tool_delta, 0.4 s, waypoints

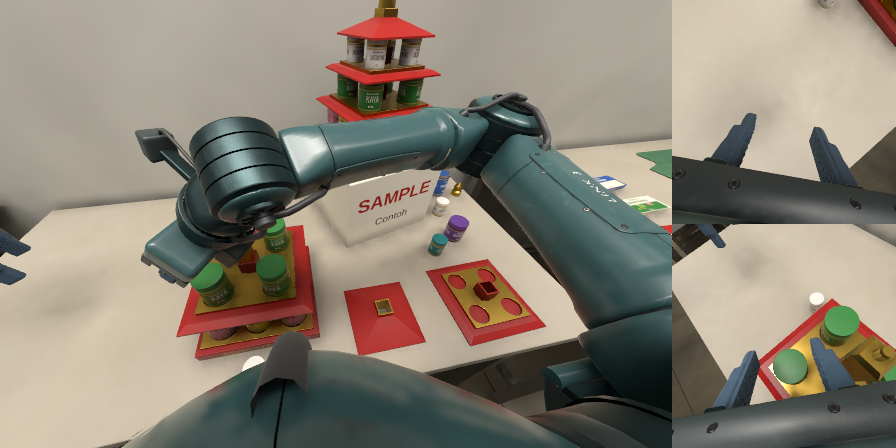R -198 243 192, -63 74 22, 33 0 94, 58. L -516 291 216, 13 98 11, 64 0 -77, 61. Base. Head -10 44. Camera 1198, 0 69 72, 100 0 0

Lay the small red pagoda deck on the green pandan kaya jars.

R530517410505498494491 L500500500 B500500500
